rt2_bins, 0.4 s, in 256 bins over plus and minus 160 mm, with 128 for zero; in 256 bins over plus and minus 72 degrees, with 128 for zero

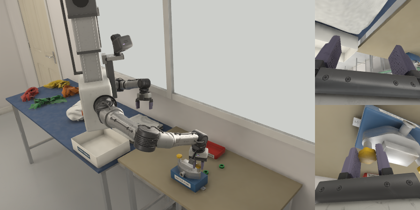R 474 -482 147, 0 0 -100, -86 52 0, 32. L 326 220 190, -13 -32 -94, 79 -61 9, 94. Base. Camera -3 -1705 1173, 19 87 -45, 97 -25 -6

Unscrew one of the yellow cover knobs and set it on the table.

0 128 128 128 128 128 214 200 128 128 128 128 128 128 0 128 128 128
